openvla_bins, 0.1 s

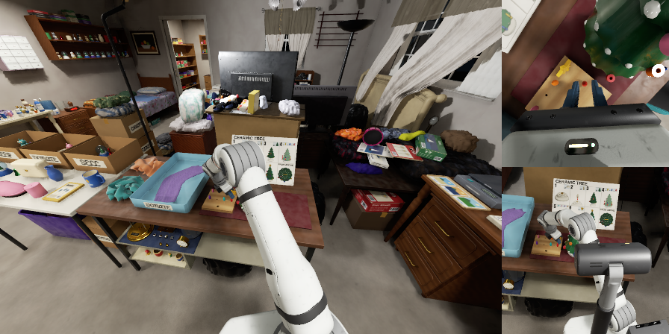R -108 150 901, 29 67 68, 57 45 -69, 23. Camera 715, 0 -82 -57

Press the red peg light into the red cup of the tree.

128 130 130 128 129 129 54
